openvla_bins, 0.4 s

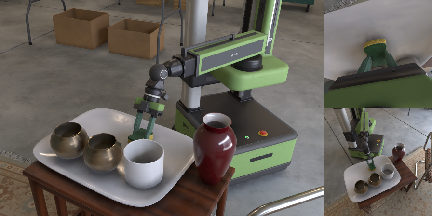R -83 109 1320, -27 96 8, 86 28 -44, 43. Camera 1253, 2 -86 -51

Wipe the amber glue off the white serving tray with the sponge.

128 131 130 133 129 126 95
